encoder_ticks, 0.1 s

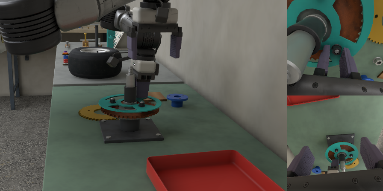R joints 81 58 -67 104 89 -106 -58, 505 -335 272, 0 0 -100, -97 -23 0, 94. L joints 80 3 -93 82 85 -85 -89, 490 -90 110, -7 -1 -100, -22 98 0, 23. Torso joints 372. Base. Camera 419 -1238 418, 7 96 -27, 100 -6 3
2970,2706,1282,3237,3060,845,1388,94,2962,2085,989,2976,3017,1080,1039,23,372,0,0,2048

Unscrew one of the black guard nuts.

2969,2707,1282,3238,3060,846,1388,94,2966,2082,983,2975,3016,1083,979,7,373,0,0,2048
